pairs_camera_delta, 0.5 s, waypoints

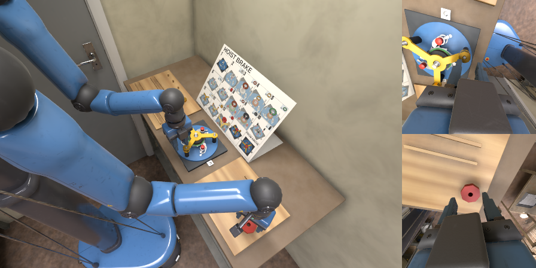R 155 275 694, 1 60 80, 80 47 -36, 60. L -79 38 843, 4 63 77, -84 44 -32, 34. Base. Camera 790, -1 -60 -80

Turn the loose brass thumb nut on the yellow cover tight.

R: position x=+2 y=+2 z=+0 rotation rx=+0.1 ry=-0.1 rz=+0.1 | L: position x=+21 y=+14 z=+4 rotation rx=+2.7 ry=-1.4 rz=+1.0 | base forward=+0 left=+0 turn_left=+0.0
